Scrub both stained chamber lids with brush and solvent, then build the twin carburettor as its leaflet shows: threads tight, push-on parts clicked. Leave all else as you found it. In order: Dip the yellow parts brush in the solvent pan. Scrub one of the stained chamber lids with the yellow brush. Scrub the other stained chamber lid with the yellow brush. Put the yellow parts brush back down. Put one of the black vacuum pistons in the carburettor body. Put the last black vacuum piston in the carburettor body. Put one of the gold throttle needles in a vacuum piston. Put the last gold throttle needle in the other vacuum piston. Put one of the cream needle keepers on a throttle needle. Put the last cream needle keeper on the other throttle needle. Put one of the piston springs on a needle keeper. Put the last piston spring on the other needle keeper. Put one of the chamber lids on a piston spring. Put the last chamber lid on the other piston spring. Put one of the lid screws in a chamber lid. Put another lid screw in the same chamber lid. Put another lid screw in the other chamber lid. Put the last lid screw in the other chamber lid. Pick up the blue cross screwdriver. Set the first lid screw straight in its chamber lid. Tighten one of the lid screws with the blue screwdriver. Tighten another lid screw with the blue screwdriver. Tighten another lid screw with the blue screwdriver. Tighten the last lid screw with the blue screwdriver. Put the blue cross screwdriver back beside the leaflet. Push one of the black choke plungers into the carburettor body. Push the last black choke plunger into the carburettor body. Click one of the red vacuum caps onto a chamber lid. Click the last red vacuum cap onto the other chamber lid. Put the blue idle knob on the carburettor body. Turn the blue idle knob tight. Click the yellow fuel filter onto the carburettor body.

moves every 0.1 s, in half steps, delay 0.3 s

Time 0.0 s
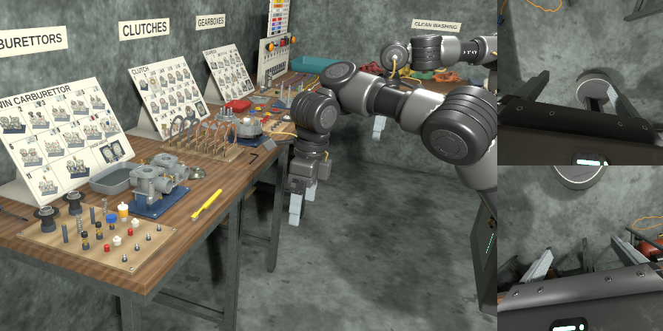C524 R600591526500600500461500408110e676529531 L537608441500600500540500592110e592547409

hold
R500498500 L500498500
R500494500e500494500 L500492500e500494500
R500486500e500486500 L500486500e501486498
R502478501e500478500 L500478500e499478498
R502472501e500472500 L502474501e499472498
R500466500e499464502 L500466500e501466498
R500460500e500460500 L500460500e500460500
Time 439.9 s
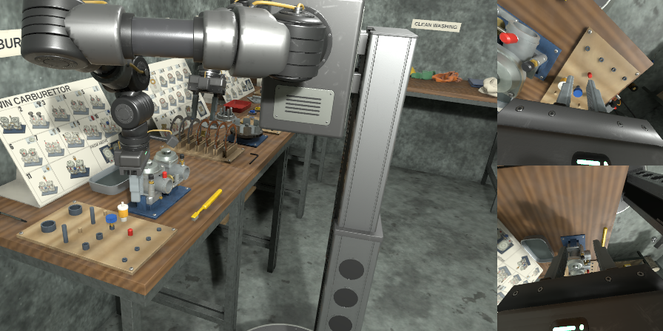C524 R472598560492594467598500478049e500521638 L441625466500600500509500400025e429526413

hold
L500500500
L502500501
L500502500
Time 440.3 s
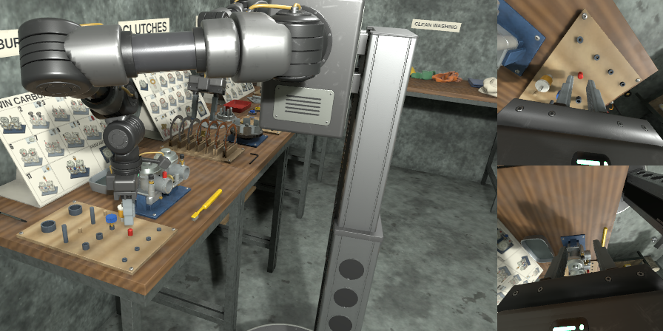C524 R472598560492594467598500478049e500521638 L439633461500600500516500401025e430531411

L501516498
L501530498
L501536498e500518506
L501530498e501516504
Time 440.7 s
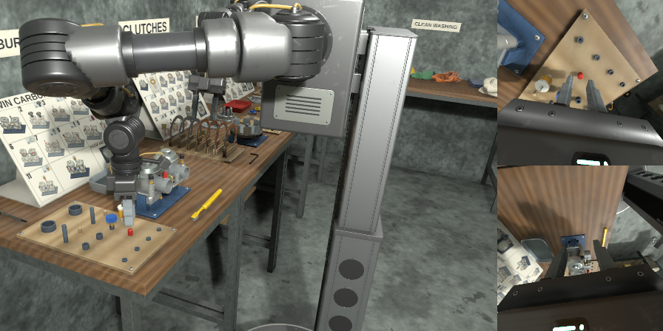C524 R472598560492594467598500478049e500521638 L439633461500600500516500401025e430532411

L500518500
hold
hold
hold
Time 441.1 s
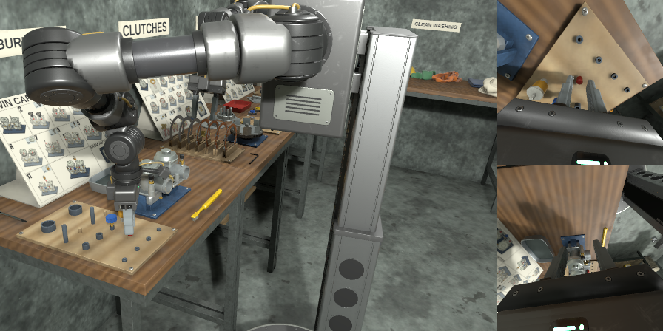C524 R472598560492594467598500478049e500521638 L439640461500600500516500401025e430536412

hold
hold
L498500499
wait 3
L500500500500500500474
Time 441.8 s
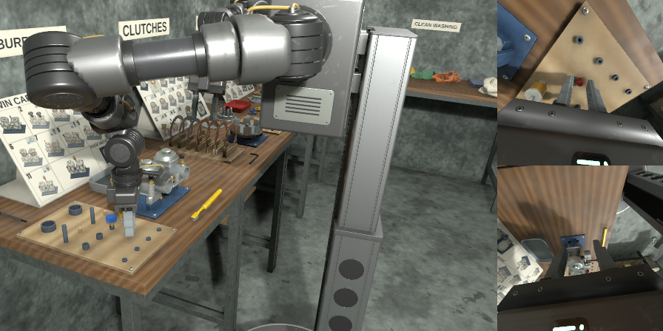C524 R472598560492594467598500478049e500521638 L439640461500600500516500401025e430536412

hold
hold
hold
hold
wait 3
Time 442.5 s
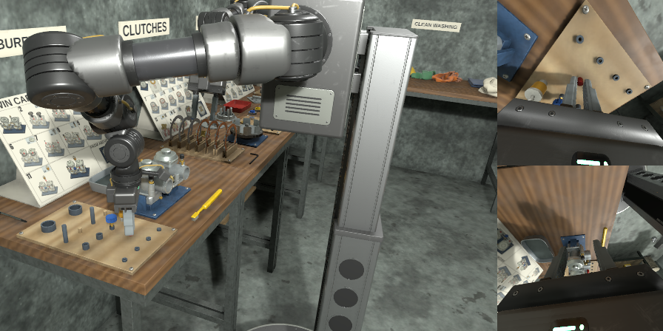C524 R472598560492594467598500478049e500521638 L439640461500600500516500401011e430536412

L500490500
L501474502500502500500
L505452512500504500500
L513428527500508500500
L520414545498516499500
L527414564498520499500
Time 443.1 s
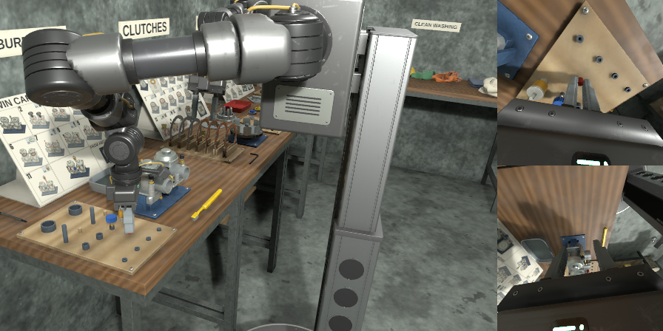C524 R472598560492594467598500478049e500521638 L439637461500600500515500401010e430532412

L534422583499522498500e491436589
L539436595501524498500
L542448600500526500500
L544458605500526500500
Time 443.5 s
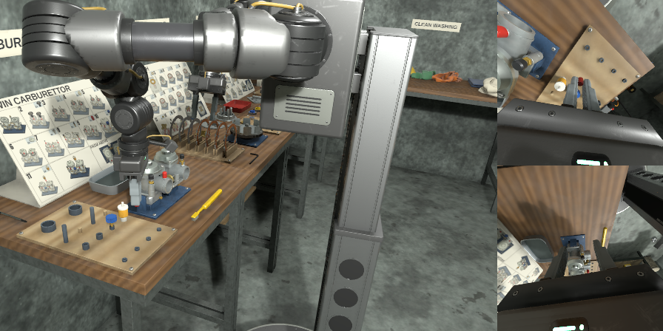C524 R472598560492594467598500478049e500521638 L443620472499600500504500400010e427519425

L544468607500526500500
L545478609500528500500
L545494603500528500500e530494611
L540510591500524500500e529506594
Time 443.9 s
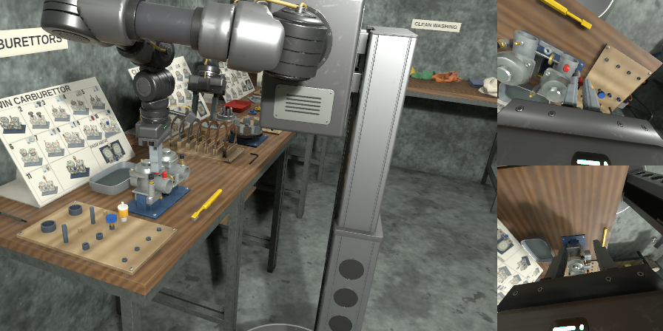C524 R472598560492594467598500478049e500521638 L452609493500600500485500401010e429513448

L528522567502518501500e521518564
L517530536502510499500e511524534
L505530510
L499522502
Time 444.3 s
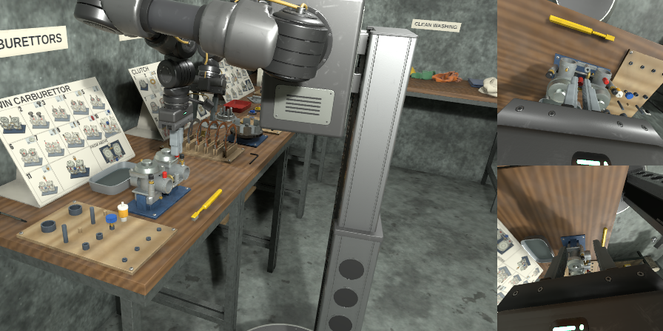C524 R472598560492594467598500478049e500521638 L461609514500600499467499406010e435514468

L498516499
L500516500
L500512500
L501506498
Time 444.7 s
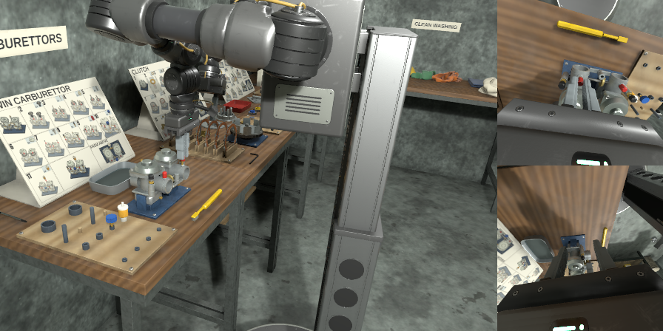C524 R472598560492594467598500478049e500521638 L462614517500600500464500407010e436518470

hold
hold
hold
L502508499
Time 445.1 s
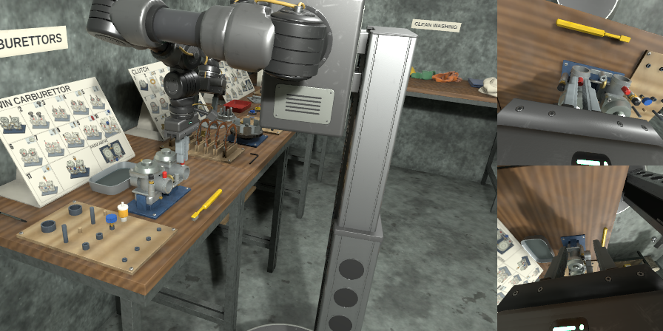C524 R472598560492594467598500478049e500521638 L462616517500600500464500407010e435519470

L502516499
L502514499
hold
hold
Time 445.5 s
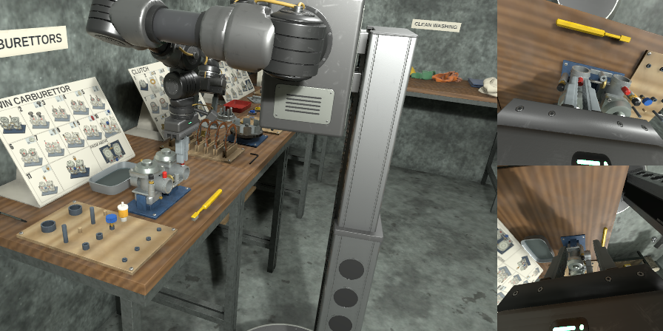C524 R472598560492594467598500478049e500521638 L462617517500600500464500407010e435519470

hold
L502504499
L502498499
L502496499
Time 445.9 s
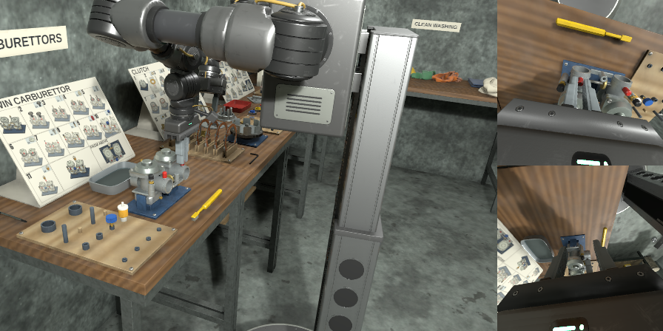C524 R472598560492594467598500478049e500521638 L462617517500600501464500407010e435519470

hold
hold
L502496499500500500527
hold
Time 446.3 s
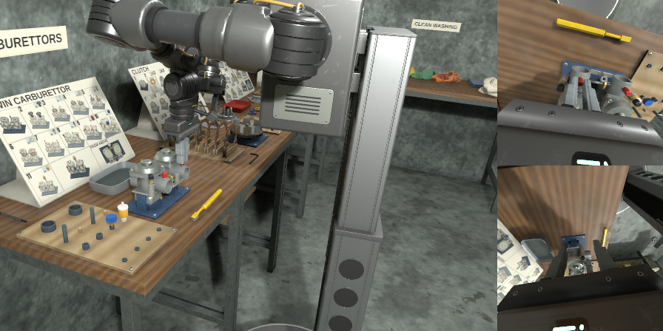C524 R472598560492594467598500478049e500521638 L462617517500600500464500407010e435519470

hold
hold
hold
L498500499
L498496499
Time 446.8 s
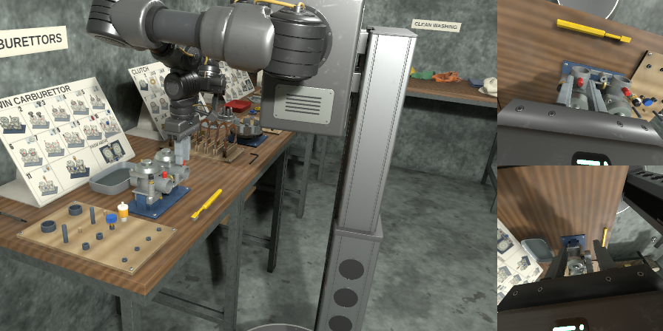C524 R472598560492594467598500478049e500521638 L462616517500600500464500407037e435519470

L499480498500498500500
L496462493500490500500
L484448477500468500500
L473440459500444500500
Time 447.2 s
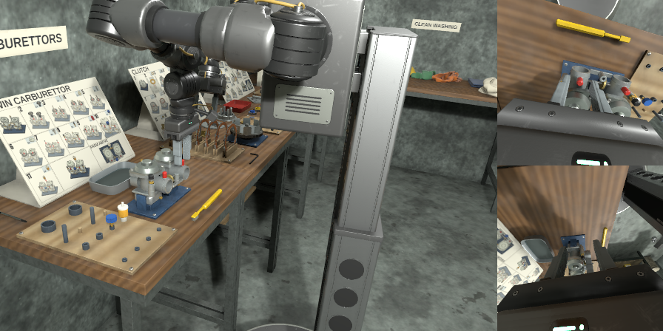C524 R472598560492594467598500478049e500521638 L462616517500600500465500407037e435518470

L459456440500424500500e482458432
L450476429498414499500e484458427
L445496424498410499500e481478415
L444510421500410500500
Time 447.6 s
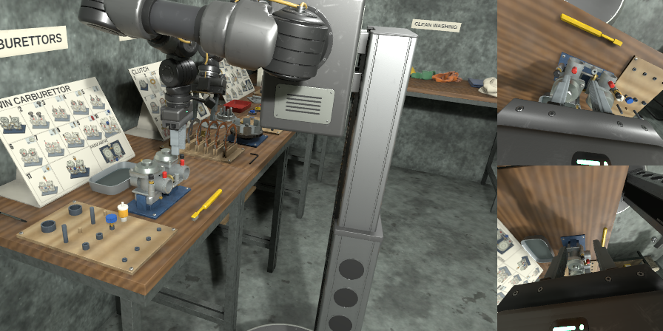C524 R472598560492594467598500478049e500521638 L458605511500600501493501400037e432510459

L443524417500410500500
L443534417500410500500
L441544416500408500500
L441554416500408500500e498544414
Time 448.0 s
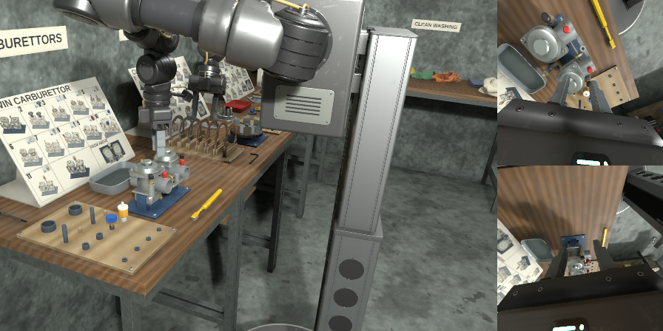C524 R472598560492594467598500478049e500521638 L446605495500600500556500417037e428510441

L446564422500410500500e503548426
Re500498500 L449574427500414500500e506566429
L459582442500430500500e509576442
L472582461500452500500e508570471
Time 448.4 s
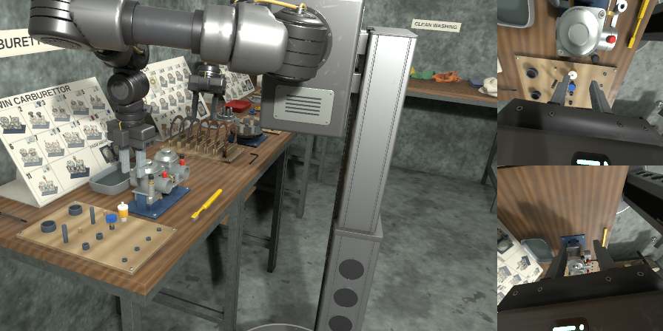C524 R472598560492594467598500478049e500521638 L434615477500600500595500469037e428519422

L487564482499476502500e505546489
L497544495
L501520502
hold
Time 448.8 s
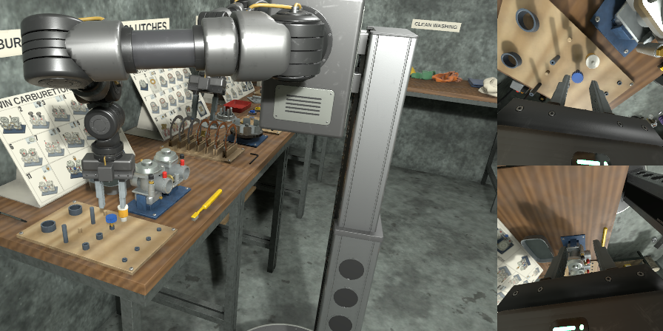C524 R472598560492594467598500478049e500520638 L426631466501600500599499515037e429532414

L500500500
hold
hold
hold
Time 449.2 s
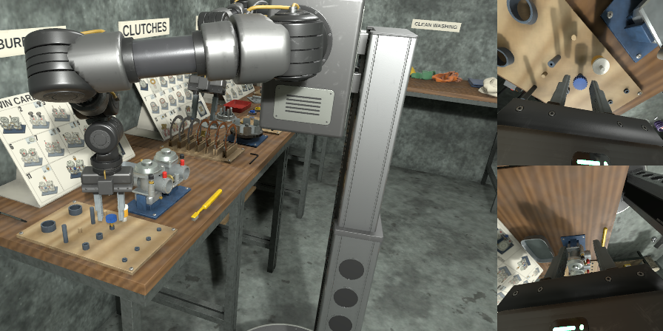C524 R472598560492594467598500478049e500520638 L426635466500600500599500516037e429534415

L502498501500500500462
hold
L500500500
hold
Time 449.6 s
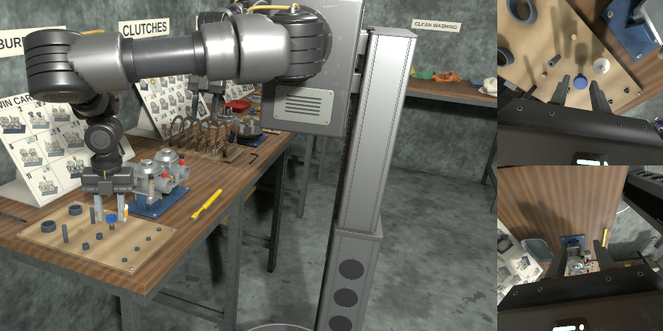C524 R472598560492594467598500478049e500521638 L426636466500600500599500515037e429534415

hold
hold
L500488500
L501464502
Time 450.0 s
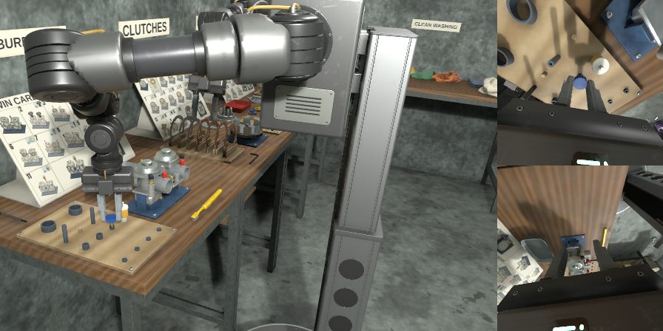C524 R472598560492594467598500478049e500521638 L426635466500600500599500515024e429534415

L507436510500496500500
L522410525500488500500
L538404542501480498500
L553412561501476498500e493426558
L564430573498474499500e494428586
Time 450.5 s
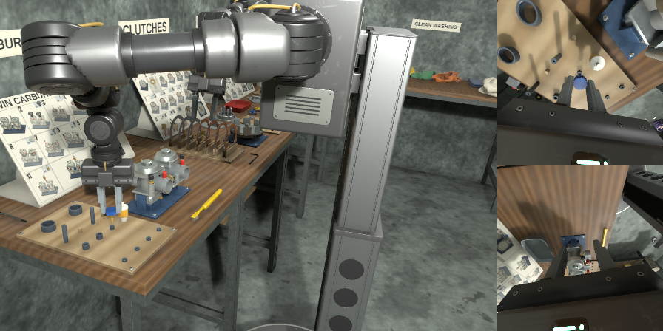C524 R472598560492594467598500478049e500521638 L427626468499600500598500518025e429527415

L571444583498470499500e497442597
L578460590501468498500e507450612
L581476593501468498500e511464618
L577494585501468498500e515492611
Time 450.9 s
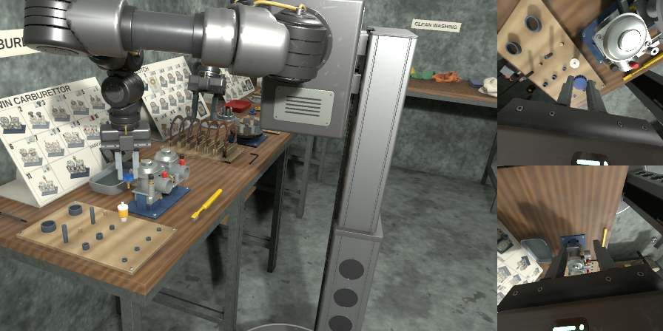C524 R472598560492594467598500478049e500520638 L439609481499600500594501535024e427514430

L569516577501470498500e518520601
L550530556500478500500
L525534530500488500500
L509530511
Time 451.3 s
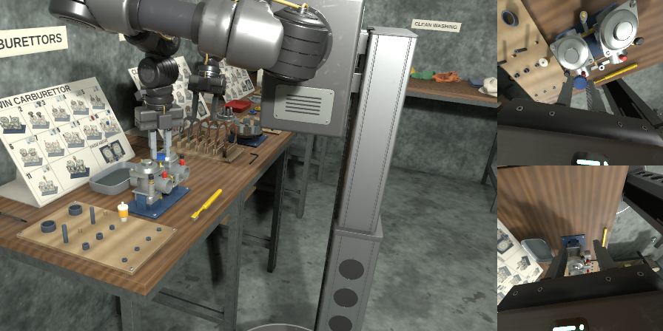C524 R472598560492594467598500478049e500521638 L455605499500600500583500556024e430511453

L502524501
L501520498502500501500
L500520500
L500516500
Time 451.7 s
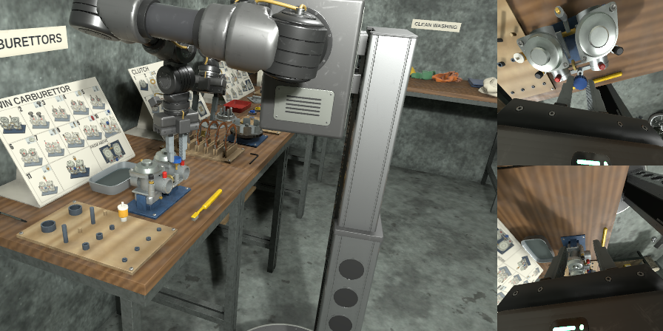C524 R472598560492594467598500478049e500521638 L460612505500600499578500562024e432516459

hold
hold
hold
L500506500
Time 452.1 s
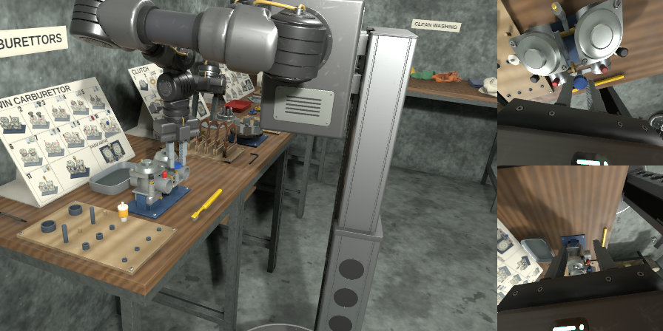C524 R472598560492594467598500478049e500521638 L460616505500600500578500562024e431519459

L500510500500508500500
L500508500500546500500
L500504500500588500500
L500504500500610500500e504482509
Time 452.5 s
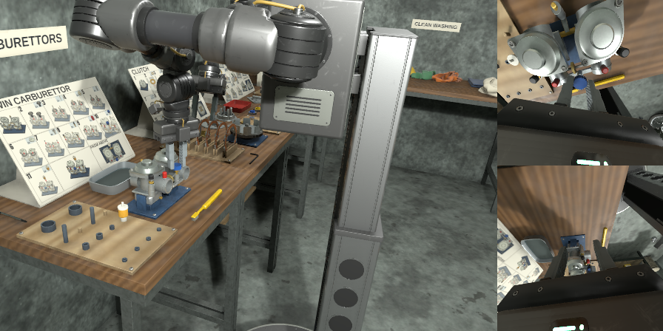C524 R472598560492594467598500478049e500521638 L460616505500600500578500562024e431520459

L500504500500614500500
L500504500500614500500
L500504500500616500500
L500504500500616500500e504484509
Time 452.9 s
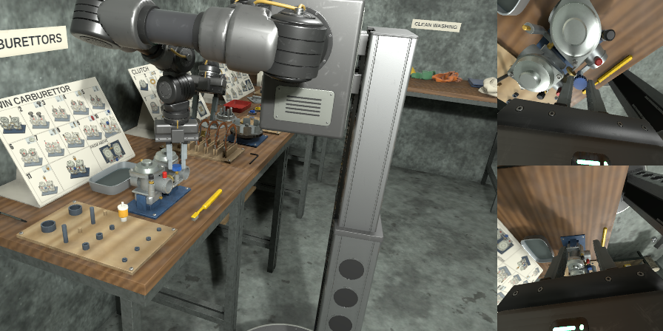C524 R472598560492594467598500478049e500521638 L460616505500600500600500504024e432517461

L502504501500614500500
L502504501500616500500
L502504501500618500500e505484510
L502504499500616500500
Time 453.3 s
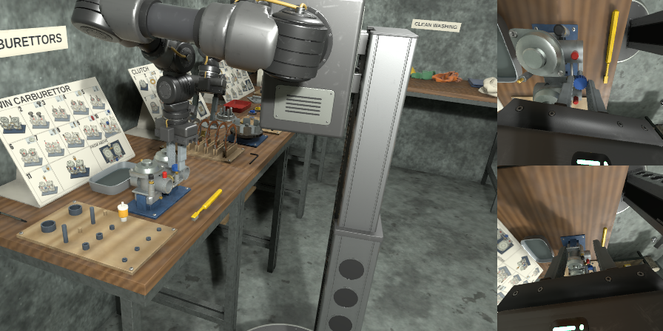C524 R472598560492594467598500478049e500520638 L460616505500600500571500429024e433513462

L502504499500614500500e505484510
L502504499500616500500
L502504499500616500500e505484510
L502504499500616500500
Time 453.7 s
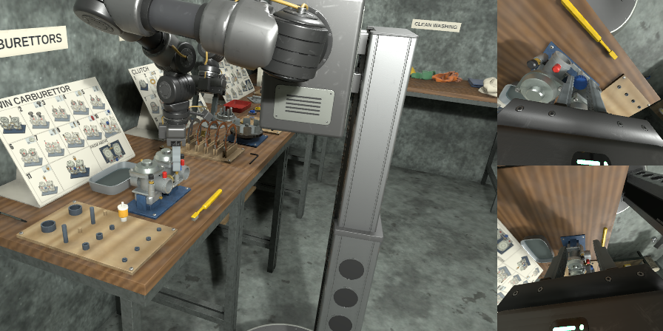C524 R472598560492594467598500478049e500520638 L460616505500600500494500400024e434510464

L502504499500618500500e509484513
L501504498500616500500
L501504498500616500500e503498505
L501504498500614500500e497508497
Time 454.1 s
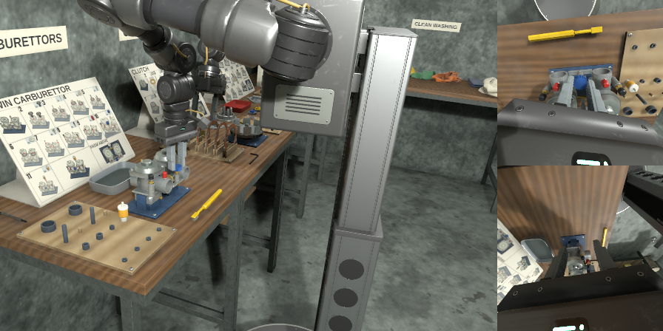C524 R472598560492594467598500478049e500521638 L460616506500600500422500437024e435506467

L501504498500616500500
L501504498500614500500
L501504498500616500500e500504500
L501504498500616500500
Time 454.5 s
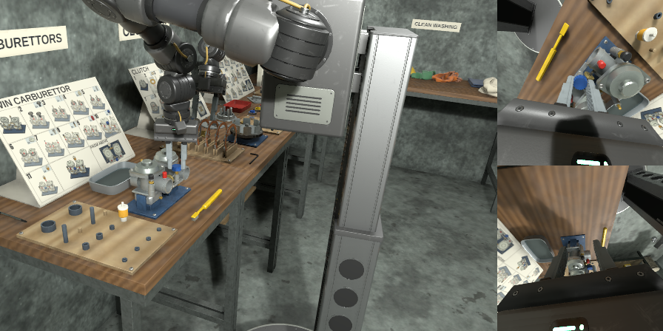C524 R472598560492594467598500478049e500521638 L460616506500600500401500515024e436505467

L501504498500616500500
L501504498500618500500e498506499
L501504498500616500500e497514497
L501504498500614500500
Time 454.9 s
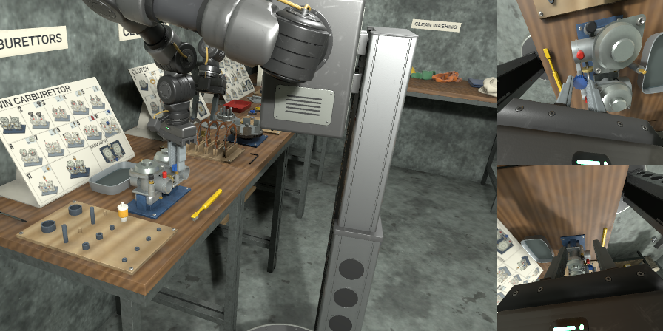C524 R472598560492594467598500478049e500521638 L460616506500600500445500583024e436504468

L501504498500608500500
L500504500500570500500
L500504500500528500500
hold
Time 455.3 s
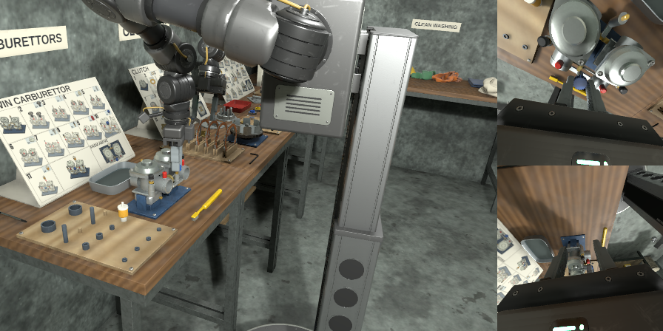C524 R472598560492594467598500478049e500521638 L460617505500600500524500597024e436504467

hold
L500504500500500500510
L500504500500500500508
hold
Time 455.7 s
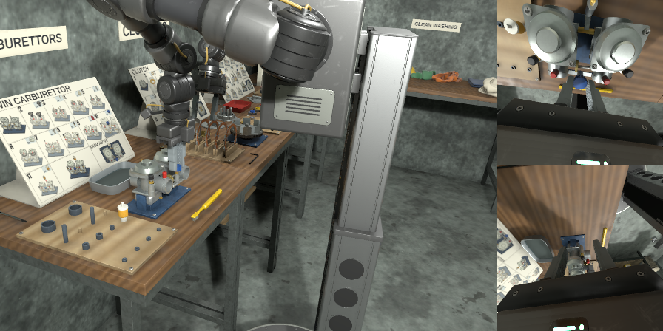C524 R472598560492594467598500478049e500521638 L460617505500600500544500590024e436504468

hold
L501500498500494500500
L501500498500454500500
L500500500500412500500
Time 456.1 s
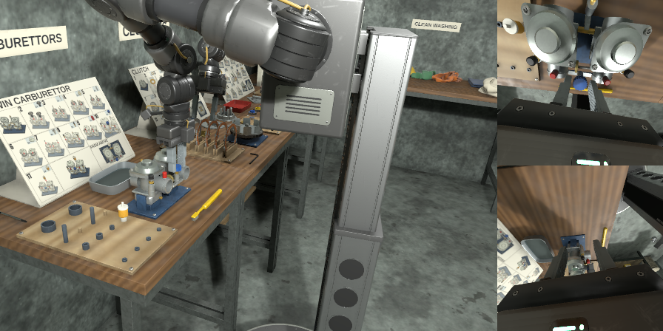C524 R472598560492594467598500478049e500521638 L460617505500600500544500590032e436505468

L500500500500390500500
L500500500500386500500
L500500500500386500500e494512492
L500500500500386500500
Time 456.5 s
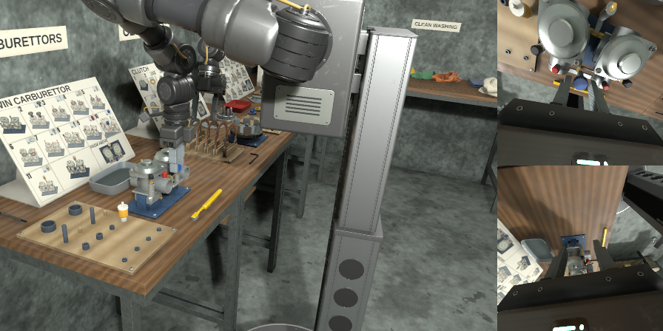C524 R472598560492594467598500478049e500521638 L460617505500600500503500600032e435507466

L501500498500384500500
L500500500500386500500
L500498500500386500500
L500500500500384500500e497512495
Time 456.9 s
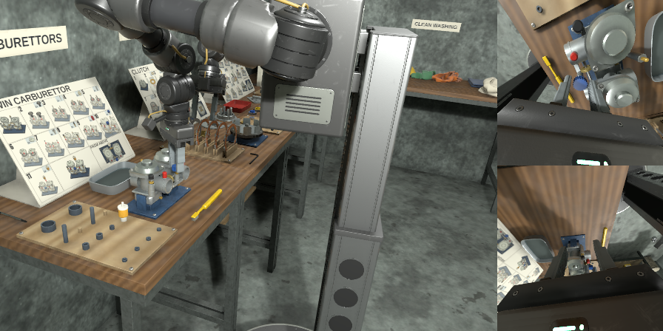C524 R472598560492594467598500478049e500520638 L460617505500600500428500570032e434511464

L500500500500384500500
L500500500498386499500
L500498500500388500500
L500500500499384502500
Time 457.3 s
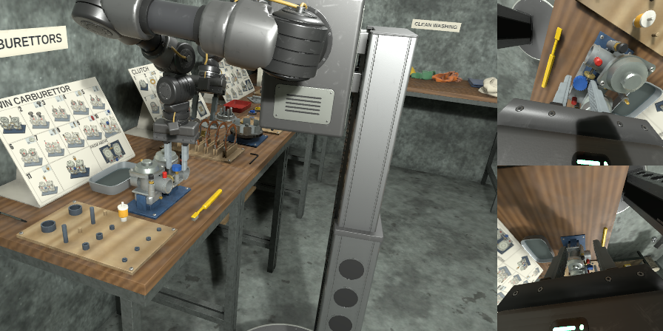C524 R472598560492594467598500478049e500521638 L460617505500600500400500493032e433514462

L501500498500386500500e501516498
L502500499500386500500
L500498500500384500500
L500500500500386500500
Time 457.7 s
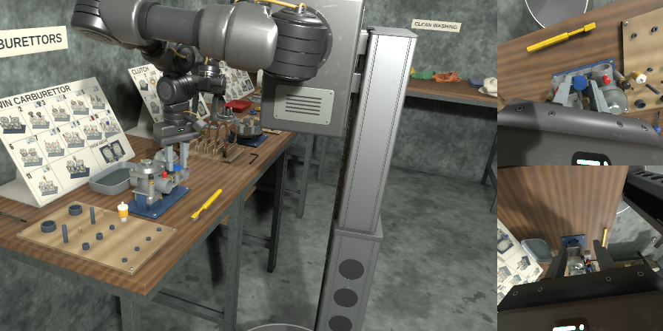C524 R472598560492594467598500478049e500521638 L460617505500600500438500422032e432518461

L500500500500386500500e497512495
L500500500500386500500
L500500500500384500500e499506498
L502500501500386500500e501490504
